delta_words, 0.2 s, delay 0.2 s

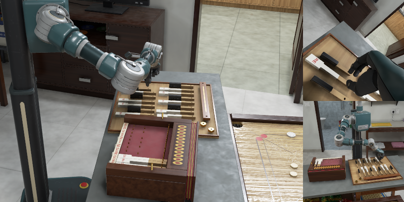R 4 887 1766, 1 100 -1, -1 1 100, 14, tips 16 32 124, 22 61 125, 5 62 124, -10 41 66, -21 39 60. Base. Camera 960, 1 49 87, 100 -2 0

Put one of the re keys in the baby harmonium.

R left 1 down 18 away 2 tipaway 0 open 3t499498500i501502500m500500500r500500500l500501500 B500500500
